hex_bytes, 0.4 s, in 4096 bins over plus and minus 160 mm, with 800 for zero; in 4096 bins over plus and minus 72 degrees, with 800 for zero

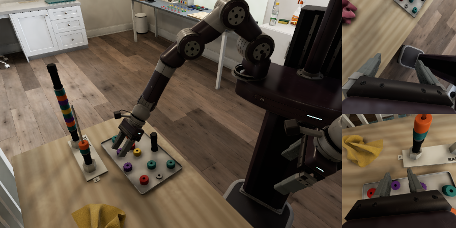R -208 658 644, -52 74 -43, -64 0 77, 45. L 277 436 358, -28 92 28, 47 -12 87, 94. Base. Camera 763, 0 60 80, 100 0 0

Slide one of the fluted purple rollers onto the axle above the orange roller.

6727168D981C7FB7DF86A800800800800800800000800800800
